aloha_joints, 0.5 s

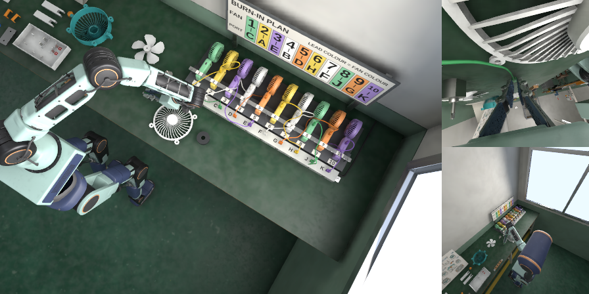R joints 24 71 -21 78 50 90 11, 439 -122 28, -15 80 -58, -98 -19 0, 11. Torso joints 372. Base. Camera 195 -645 1232, 16 12 -98, 52 -86 -1
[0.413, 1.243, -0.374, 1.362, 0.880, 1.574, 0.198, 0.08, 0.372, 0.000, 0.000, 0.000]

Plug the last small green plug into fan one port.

[0.260, 0.943, -0.509, 1.502, 0.832, 1.504, 0.341, 0.00, 0.372, 0.000, 0.000, 0.000]
